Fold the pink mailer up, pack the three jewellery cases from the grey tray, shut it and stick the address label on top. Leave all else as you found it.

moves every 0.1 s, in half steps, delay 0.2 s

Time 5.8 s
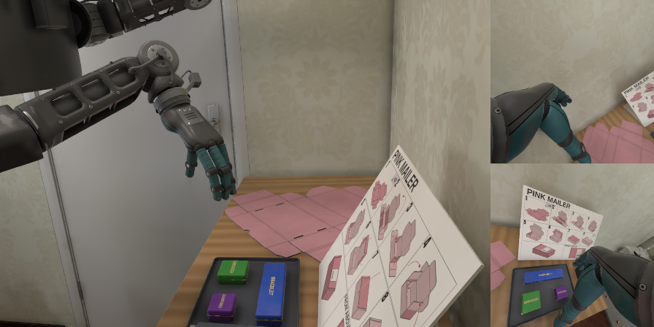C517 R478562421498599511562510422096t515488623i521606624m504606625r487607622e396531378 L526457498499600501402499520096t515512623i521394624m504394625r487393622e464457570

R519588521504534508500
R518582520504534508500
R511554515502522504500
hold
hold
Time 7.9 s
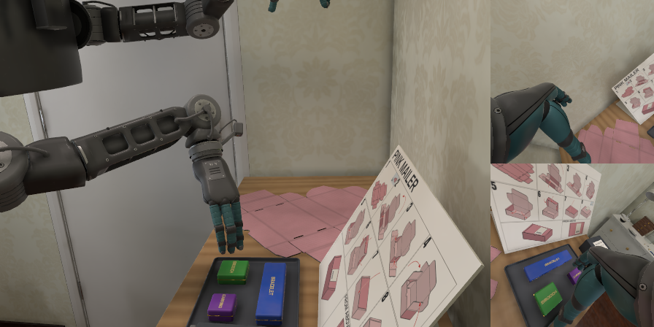C517 R483585427495599515534515407096t515488623i521606624m504606625r487607622e401539392 L530486487500600502405499531096t515512623i521394624m504394625r487393622e468484562

L499604486497504500500e481600482
L496604489497502500500e473602483
L494606498496500502500e466602485
L492606504496496502500e457600486
L490610512497494503500e451598488
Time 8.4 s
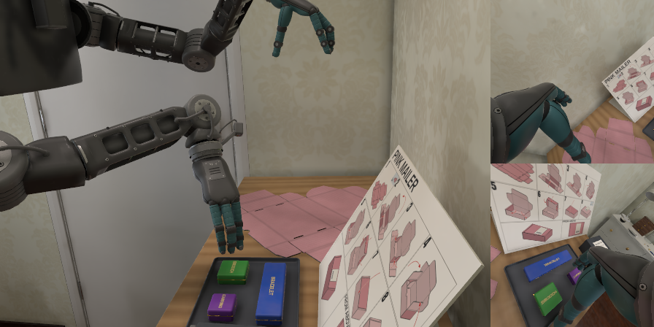C517 R483585427495599515534515407096t515488623i521606624m504606625r487607622e401539392 L529511483499600499406500535096t515512623i521394624m504394625r487393622e462510558

L486608520497494503500e442594489
L484610529499492504500e437590492
L481608536502490504500e431584492
L477606541503488505500e428578493
L473602545503486505500e427570494
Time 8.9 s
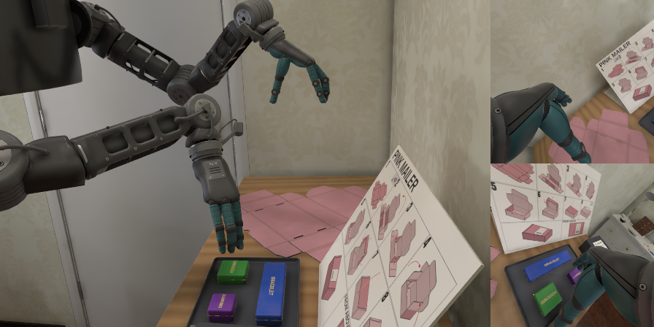C517 R483585427495599515534515407096t515488623i521606624m504606625r487607622e401538392 L526539487496600497405497530096t515512623i521394624m504394625r487393622e448533556

L471600551506486505500e427562497
L468594554508486506500e427554497
L465586554508486506500e429546498
L465580554508488506500e433538499
L467574553509488505500e438532500
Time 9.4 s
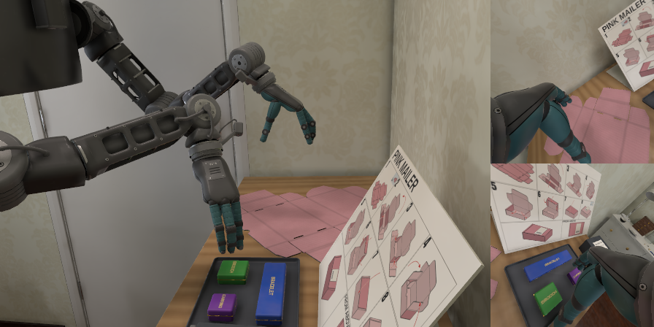C517 R483585427495599515534515407096t515488623i521606624m504606625r487607622e401539392 L517566501491600500402491517096t515512623i521394624m504394625r487393622e429548554

L468564549509490505500e444526498
L468554541509492505500e452522499
L474544535506492505500e462516499
L479534529505494504500e469512500
L485522521505496504500e479506501
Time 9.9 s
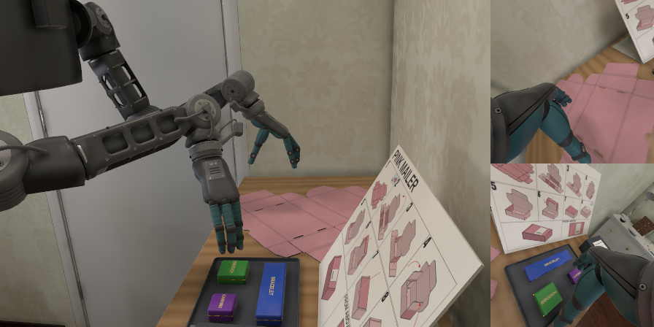C517 R483585427495599515534516407096t515488623i521606624m504606625r487607622e401539392 L509582513486599506401486508096t515512623i521394624m504394625r487393622e415555554

L490512512e489504501
hold
L499502502
hold
hold
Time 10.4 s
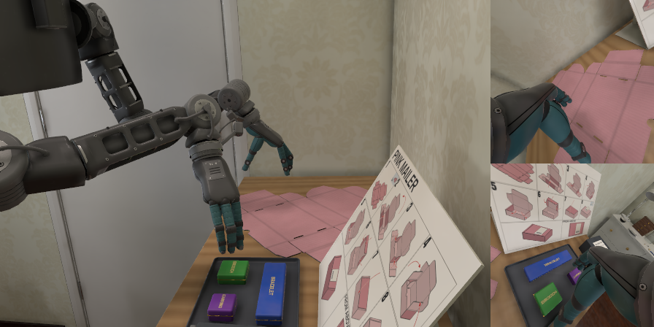C517 R483585427495599515534515407096t515488623i521606624m504606625r487607622e401539392 L507585516485599508401484506096t515512623i521394624m504394625r487393622e412556555

Re504494495
Re512478482
Re523462469
R501498498e528452463
R502498501e531448466
Re530446470
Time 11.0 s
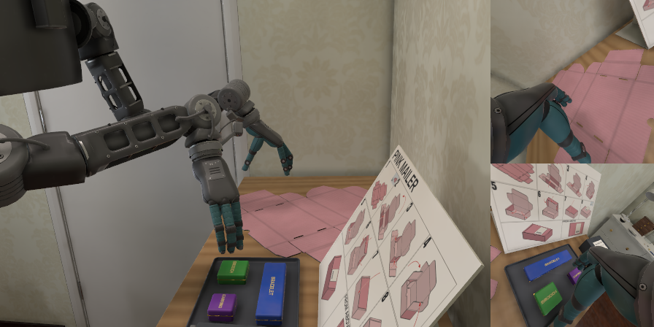C517 R483585427495599514533515407096t515488623i521606624m504606625r487607622e405532387 L507585516485599508401484506096t515512623i521394624m504394625r487393622e412556555

Re529446475
R500500500e529444477
Re529444480
R499500502e524452486
Re514472493
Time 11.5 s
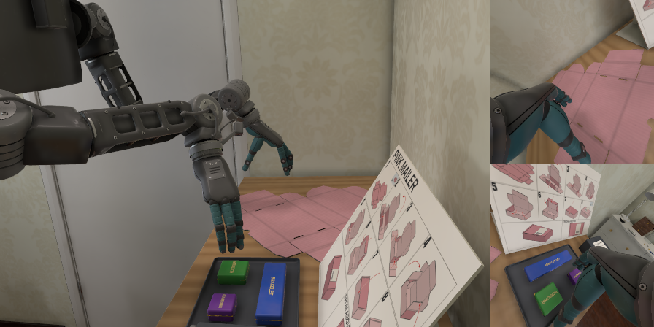C517 R483585427495599514533515407096t515488623i521606624m504606625r487607622e413518381 L507585516485599508401484506096t515512623i521394624m504394625r487393622e412556555

hold
hold
hold
B501500504
B504500517
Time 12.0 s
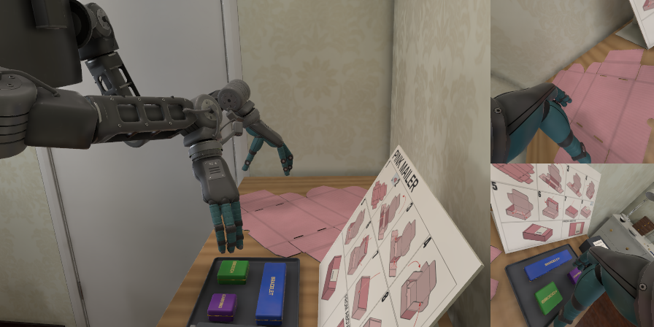C517 R483585427495599515533515407096t515488623i521606624m504606625r487607622e414515380 L507585516485599508401484506096t515512623i521394624m504394625r487393622e412556555

B509500535
B514500553
B517500564
B517499567
R500500500 B516498564
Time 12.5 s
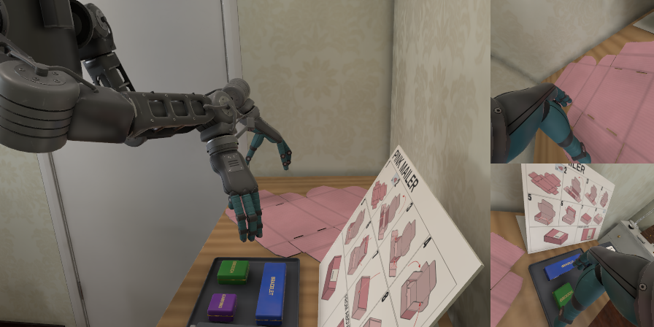C517 R498585445493599514547515413096t515488623i521606624m504606625r487607622e434515387 L507585537484599505402484490096t515512623i521394624m504394625r487393622e409556560

B514497555
B510498540
B505499521
hold
hold
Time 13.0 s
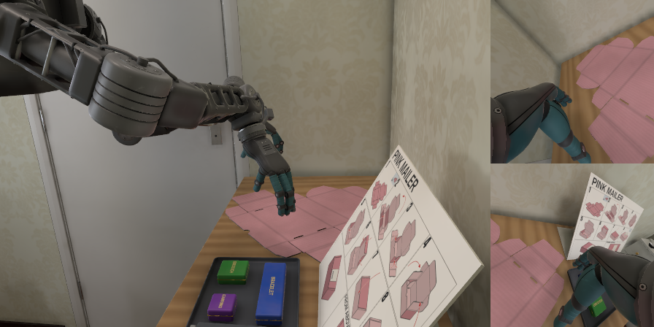C517 R509585463491599512559515421096t515488623i521606624m504606625r487607622e457515398 L505585555483599503404484476096t515512623i521394624m504394625r487393622e403556564

hold
hold
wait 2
Lm500503500
Li498500500m500520498r500513502
Li496500500m500547483r500546492
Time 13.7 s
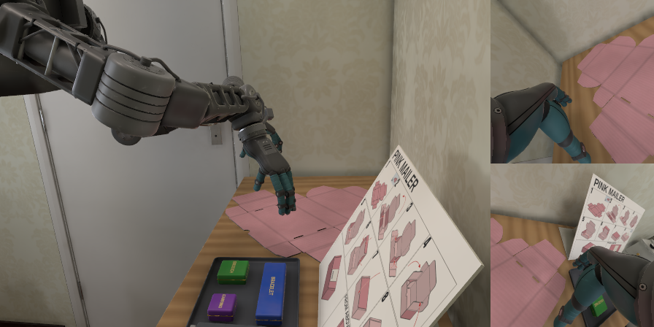C517 R508585463491599513559515421096t515488623i521606624m504606625r487607622e456515398 L504585555483598503404484476096t515512623i521394624m504396625r487393622e403556564

Li495500500m502556459r502561468
Lm502540454r503551450
Li498500500m502517466r503523457
hold
Lr500501492
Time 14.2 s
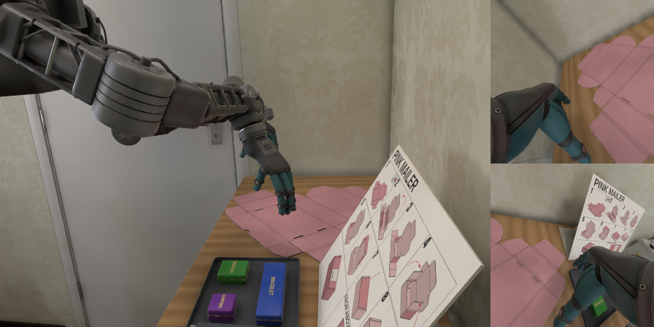C517 R508585463491599513559515421096t515488623i521606624m504606625r487607622e457515398 L504585555483599503404484476071t515512623i516396624m506456579r490460577e403556564

Lm500500499r500500495
Rm500497500 Lr500499495
Ri498500500m500480498r500487501 Lr500499497
Ri496500500m500453483r500460494
Ri495500500m502444459r502439468
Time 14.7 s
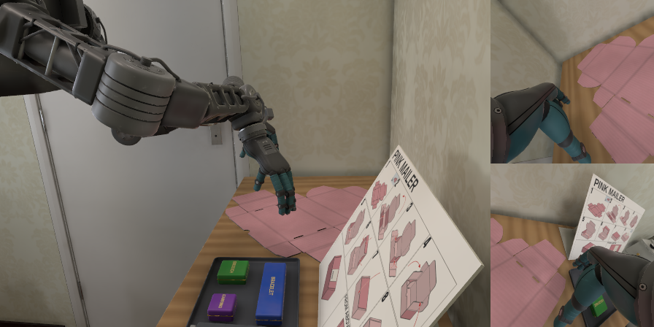C517 R508585463491599513559515421096t515488623i521606624m504601625r488604622e457515398 L504585555483599503404484476072t515512623i516395624m506457575r490460566e403556564

Rm502459454r503448451
Ri498500500m502483466r503474452
hold
Rr500501490
Rt500502501i500498501m500500499r500500497 Lt500498501i500502501
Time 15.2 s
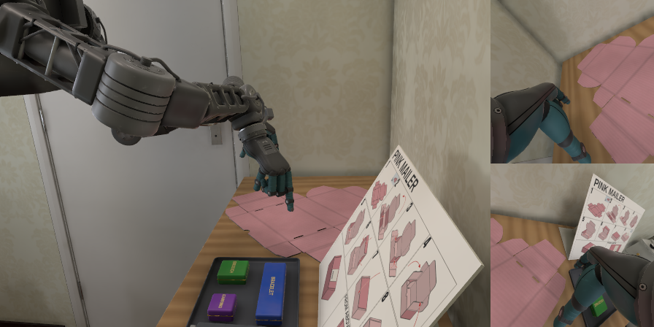C517 R508585463491599512559515421071t515488623i516605624m506543576r490540569e457515398 L504585555483598503404484476072t515512623i516395624m506457575r490460566e403556564

R501504498t500505502i500495502m500500499 L503504500t500495502i500505502m500500499
R504508495499498502500t500501500i500499500 L506510502t500499500i500501500m500500499e504496514
R506512492t500505501i500496501 L510514503t500492502i500507502r500500499e508494522
R508512494497496503500t500517503i500485503m500500498r500501498 L511514506t500498500i499500500m500500501r500500499e508494525
R508512491t500504501i500499500m500500501r500501500 L510514503t500491502i500505501m501500500e508494519
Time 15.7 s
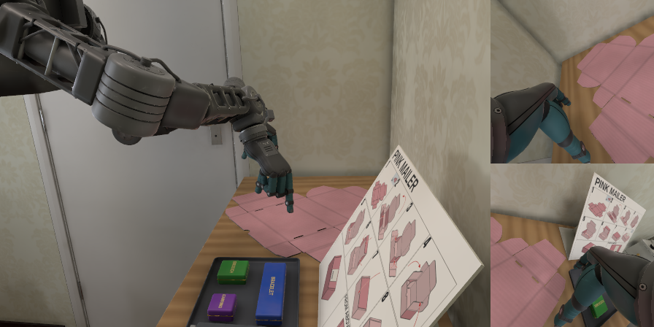C517 R509586462490599512560515421065t515491624i516599626m506543574r490540566e456515398 L505586555483598503404484476065t515509624i516401626m506457574r490460566e404555566

R508510491499498502500t500514502i500492501m500500499r500500499 L510516503t499500500i500496499m500500501r500500501e508494519
R506512492499498502500t499497498i499508497m500500501r500500501 L510514503t500498499i500501499r500500501e508494519
R506512492497498503500t500498499 L512514505t500499500i500501500m499500500e508494519
R506512492497496503500t500496498r500500501 L510514503t500486501i500514502m500500498r500500498e508494512
R508510491t500501499i500505497 L509516505t500496500i500504500m500500499r500500499
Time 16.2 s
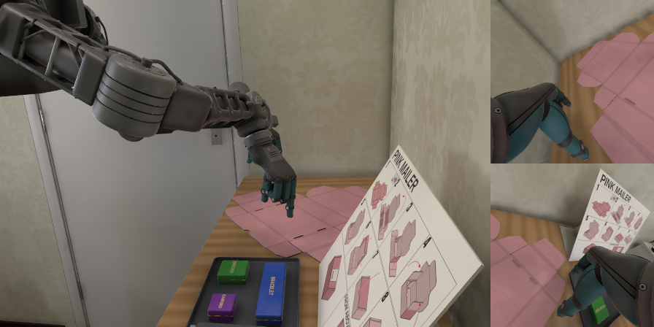C517 R511590460487599510561515423052t515500625i515591628m506543574r490541566e457515398 L508591556483598503404484476057t515502625i515404626m506457574r490460566e406554571

R506512492499498502500i500498498 L510516503t500499499i500501499r500500501
R506512492499498502500t500505501i500499500 L510516503t500502499m500500501r500500501
R506512492499496502500t501519500i501487501m500500498r500500498 L510514503t500499498i500501499
R506512492499496502500t500503498i500498499m500500501r500499500 L510514503t500496496i500504498
R506512492497498503500t500501493i500496492m500500501 L510514503t500495494i500504497
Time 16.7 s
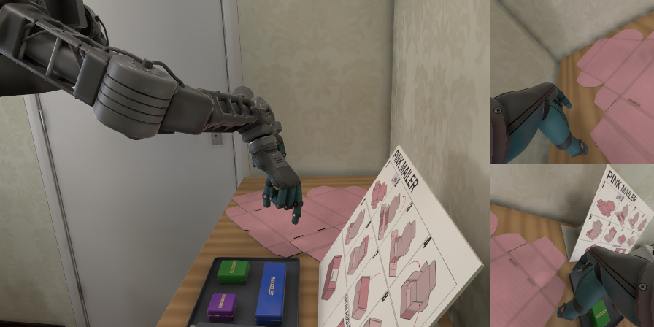C517 R512593458486599508564515424039t516511625i515586627m506543573r490540565e456516399 L511595557483598503404484476049t515496624i515409625m506457574r490460566e408553571

R508512494497498503500t499495492i499499487r500500501 L510516503t500495495i500506495
R506512492t500499493i500499492 L509516505t500489501i500512499m500500498r500500498
R506512492499498502500t500504491i500497492 L509514505t500499499i500503493m500500501r499500500
R506512492499496502500t501506491i501496493 L510514503t500498491i500501492m500500501r500500501
R506512492499496502500t500509498i501491498m500500498r500500499 L512514505t500502491m500500501r500500501e510494510
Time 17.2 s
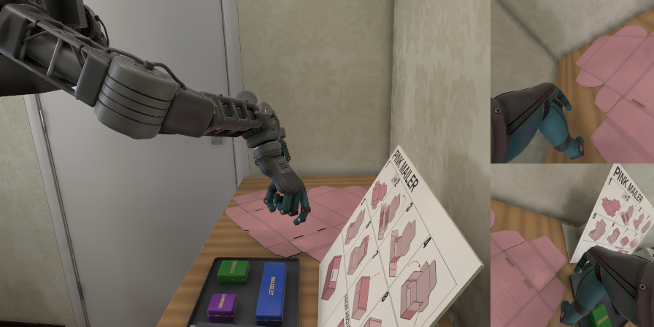C517 R514595456484598506564515425039t516510615i515583616m506543575r490540566e457516399 L513598558483598503404484476033t515487621i515420621m506457573r490460565e409552571

R506512492497498503500t500501499i500499498m500500499 L510516503t500499492i500502492e510494513
R505512494497498503500t500504499i500496499 L511514506t500496493i500504493e508494506
R507514495t499497498i499503498m500500501r500500501 L510514503t501495495i501504495
R506520489499498502500t500502496i500498497 L510514503t501496496i501504498
R506530492499496502500 L509514502t501496499i501504500
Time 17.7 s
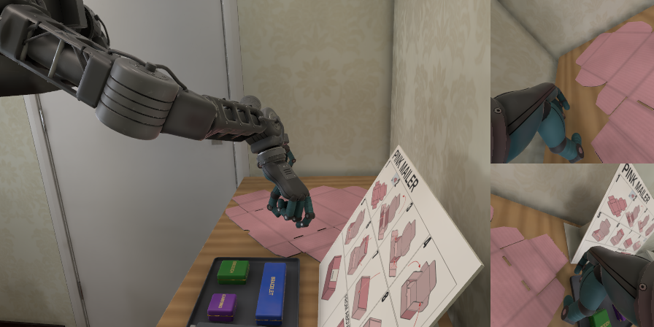C517 R515598454482598504566516426029t516516610i516577610m506543574r490540565e457517401 L516602559483598503404484476030t516484608i516422608m506457574r490460566e412551572

R505540494t501503497i501497498 L509512502t500496499i500504499m500500499
R503542497t501503498i501496499 L506510502t500499500i500501500m501500500
R500536500t501504499i501496499 L503508503t500496499i500504499m500500499
R500524500t501509498i501491497m500500497r500500497 Lt500501500i500501500m500500501
R500512500t500501500i500499500m500501500r499500500 Lt500496499i500504499m500500499r500500499
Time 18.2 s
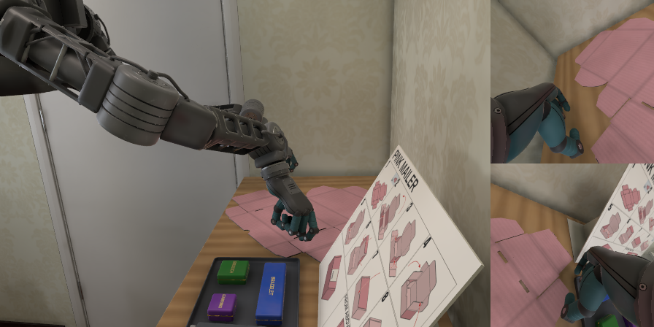C517 R516607453481598503567516427024t516519606i517573607m506543574r490540566e456520403 L518605560483598503404484476024t516480606i517426607m507457574r490460566e413550571

Rt500505499i500494499m500500499r500500499 Lt500501501i500499501m500500501r500501500
Rt500497501i499504502m500500502r500500502 Lt500498500i500504500m500500499r500500499
R500500500 Lt501501501i500498501m500500501r500500501
Rr500500501
Lt500501500
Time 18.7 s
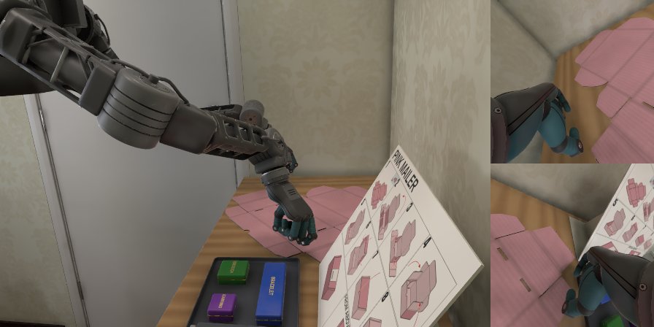C517 R516609453481598503567516427021t517522606i517572608m506543574r490540566e456521404 L518605560483598503404484476020t517478606i517429608m506457574r490460566e413550571

R501520498
R501544498e501512521
R500546500
L502500501
hold
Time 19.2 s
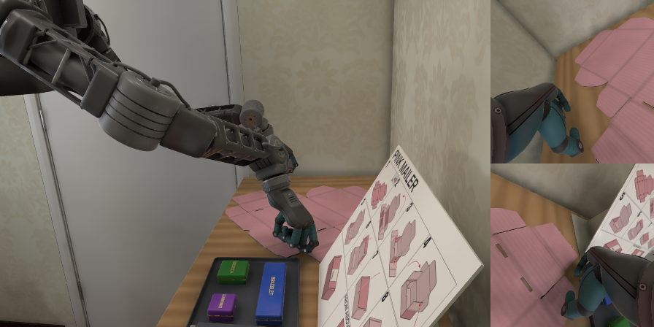C517 R517616453481598503567516427022t517521606i516573608m506543574r490540566e456523407 L518605560483598503404484476022t517479606i517427608m506457575r490460566e413550571

hold
R498500499
R498504499
R498510499
R499512502
R499512502
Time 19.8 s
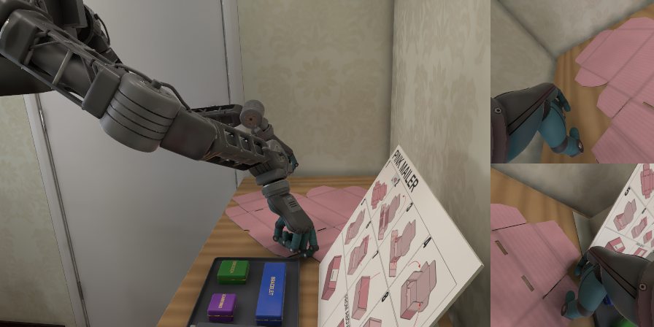C517 R516616452481598503567516427022t517521606i516573608m506543574r490540566e455523407 L518605560483598503404484476022t517479606i517427608m506457575r490460566e414550571

R497512503
R497508503
R498504506
Ri499502502
R498504506i499502502
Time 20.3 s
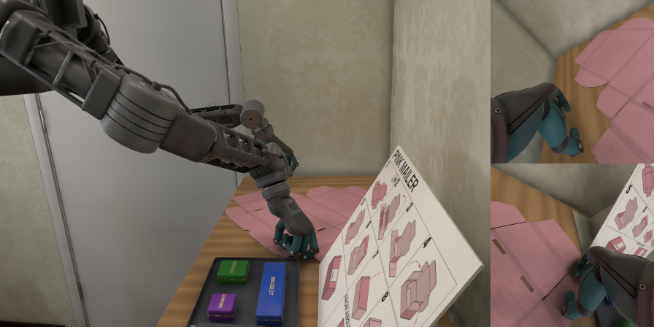C517 R517617452482598503567515427021t517521606i517571606m506543574r490540566e455524408 L518605560483598503404484476022t517479606i517427608m506457575r490460566e413550571

hold
R496502507i500502502
R494502511
R494502513
R491504514
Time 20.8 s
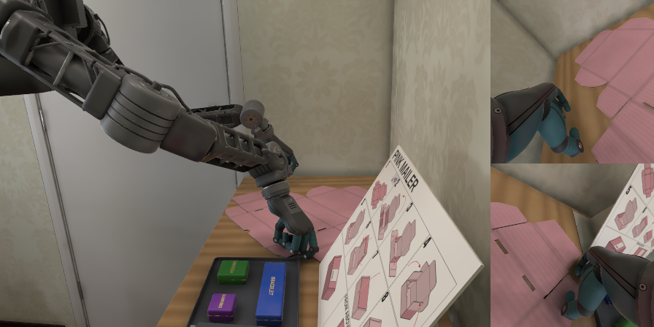C517 R516617453482598503567515427022t517521606i516574608m506543574r490540566e455524408 L518605560483598503404484476022t517479606i517427608m506457575r490460566e413550571

R488504518500502503500i500500501
R480502525500506503500
R476502529502510501500
R473502530502510501500
R474500528500510500500i500499501
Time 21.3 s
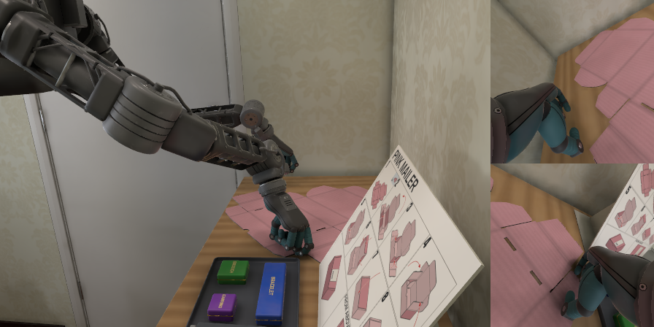C517 R513617458481598504564515425022t517521606i517574608m506543574r490540566e455525410 L518605560483598503404484476022t517479606i517427608m506457575r490460566e414550571

R473500530500512500500
R476500529500512500500i500499500
R477500528502510501500i500499499
R480500525502510501500i500499499
R482500522500508500500
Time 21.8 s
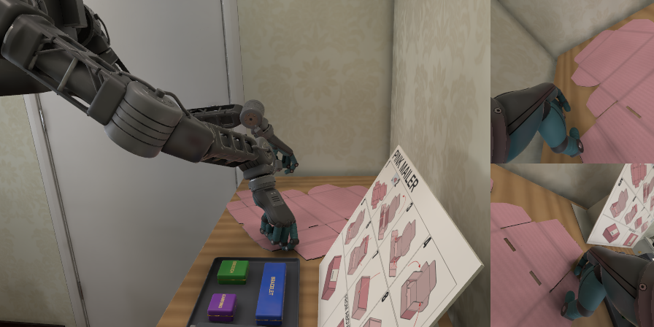C517 R507616465481598506556516419022t517521606i516573608m506543574r490540566e454527414 L518605560483598503404484476022t517479606i517427608m506457575r490460566e414550571

R486502517499506502500
R490502512499504502500
R495504506500504500500
R497504503
hold
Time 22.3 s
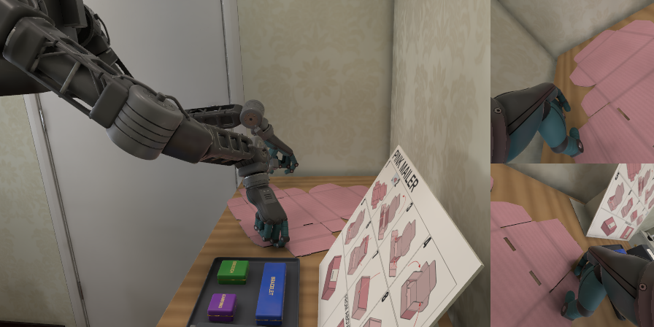C517 R504617469482598507552515416022t517521606i517573608m506543574r490540566e454529417 L518605560483598503404484476022t517479606i517427608m506457575r490460566e414550571

hold
R503468497500494500500 L499502502
R511436493502486501500 L497504500
R525440492503476500500 L498506499
R534472494503466500500 L501506498
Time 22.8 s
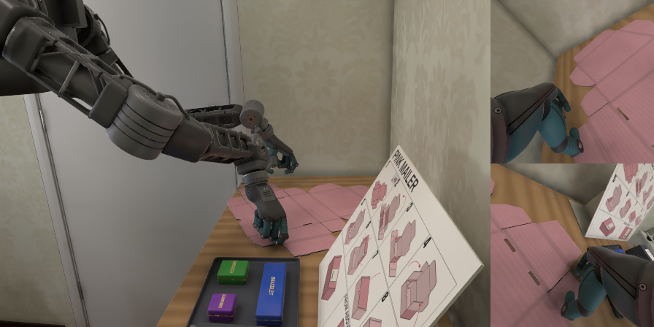C517 R505611468482598506555516418022t517521606i517572608m506543574r490540566e455527414 L518605560483598503404484476022t517479606i517427608m506457575r490460566e413550571

R535496498503462500500 L499506502
R539502496503462500500 L499504502
R538502495504462498500e509482486 L498504499
R538502495504462498500 L500506500
R538502495504462498500 L498506499
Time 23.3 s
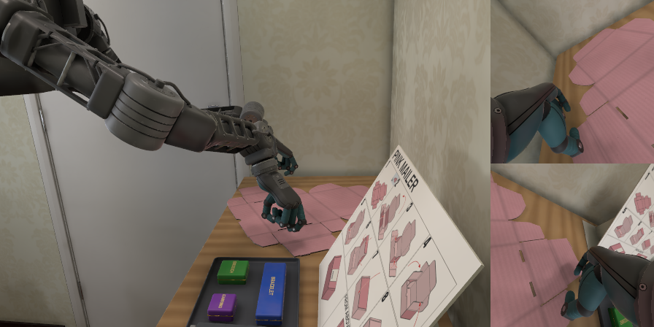C517 R514608467480598503578517440022t517521606i517572608m506543574r490540566e457522409 L518606560483598503404484476022t517479606i517427608m506457575r490460566e413550571

R538504498504462498500 L499506502
R538504498504462498500
R537502496504462498500 L500506500
R538502495504462498500 L500504500
R538502495504462498500 L498506499
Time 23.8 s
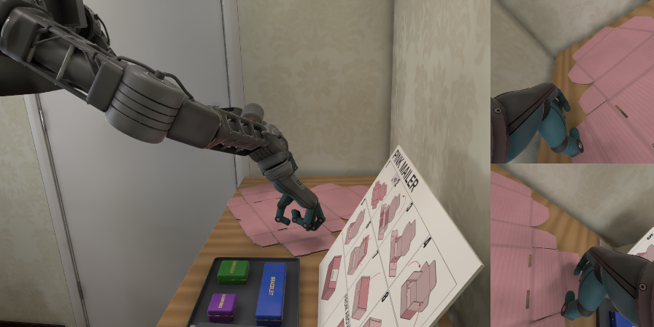C517 R523608466481598499594518470022t517521606i517572608m506543574r490540566e458519407 L517608560483598503404484476022t517479606i517427608m506457575r490460566e413551571

R537504496504462498500
R537504496504462498500e509488502 L499506502
R535504498503460500500 L500506500
R538502498504460498500 L500506500
R537504496504462498500 L498504499
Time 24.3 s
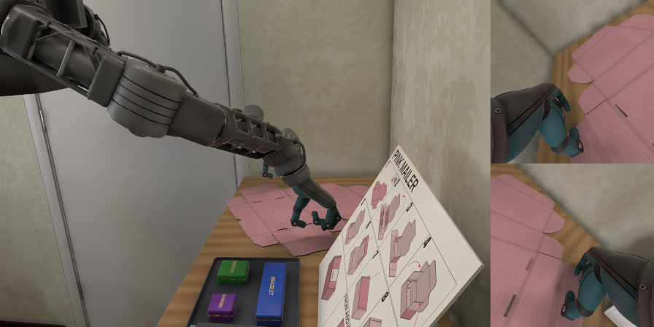C517 R533609465482598496598518504022t517521606i517572608m506543574r490540566e459517407 L517609560483598503404484476022t517479606i517427608m506457575r490460566e413551571

R536504494504464498500 L497506500
R534500497504466498500
R530500499503472500500 L500504500
R521500499501480498500 L500502500
R513502500501486498500 L500502500
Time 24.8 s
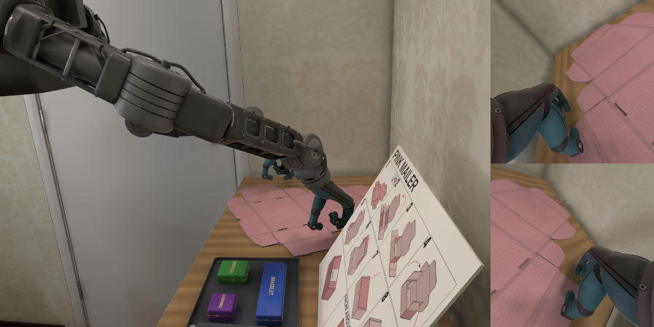C517 R542610464485599494593516533022t517521606i517572608m506543574r490540566e461517412 L517610560483598503404484476022t517479606i517427608m506457575r490460566e413551571

hold
R501502498500496500500
hold
hold
hold
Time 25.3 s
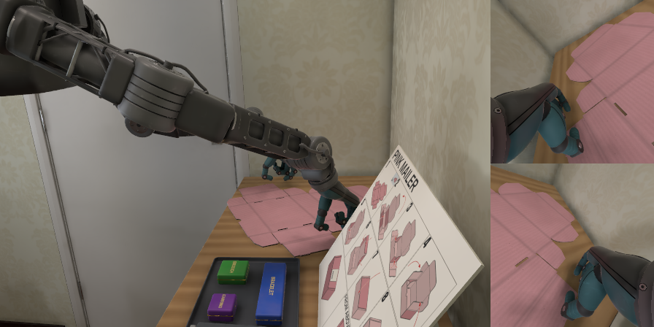C517 R544610464486599494590516540022t517521606i517572608m506543574r490540566e461517413 L517610560483598503404484476022t517479606i517427608m506457575r490460566e413551571

R504520498 L500522500e502498510
R507536495 L500538500e506494515
R504532498 L499534502e505494512
hold
R503500500500500500500
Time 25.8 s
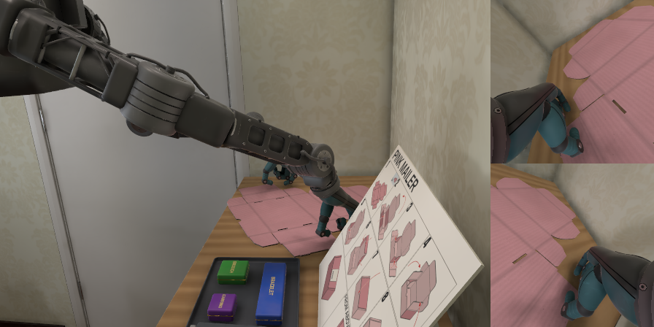C517 R544615463486599494590516540022t517521606i517572608m506543574r490540566e461520418 L517616560483598503404484476022t517479606i517427608m506457575r490460566e414550573

R501500498
hold
R500502500
R500506500 L500504500
R500510500 L499510502
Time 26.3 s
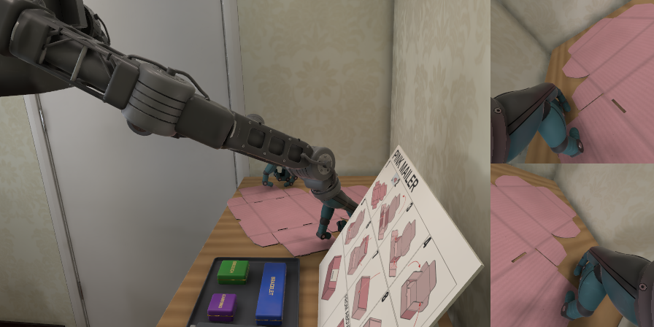C517 R545615463486599493590516540022t517521606i517572608m506543574r490540566e461520419 L517616560483598503404484476022t517479606i517427608m506457575r490460566e414550573

R497512500 L497514500
R497512500 L498512499
R497510500 L496512499
R496510499 L494508498
R493508496i500502501
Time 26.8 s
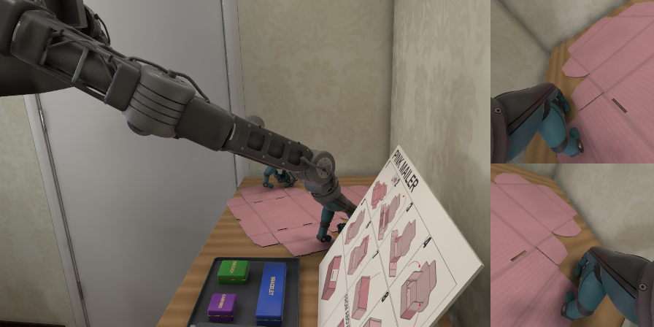C517 R545617463486599494590515540021t517521606i517571607m506543574r490540566e460521420 L517617560484599503404485476021t517479606i517429606m506457575r490460566e414550573

R491506498 L491506498i499498502
R491504498i499503502
R490504497 L491506498
R485506496 L485506496
R479506493 L478506495
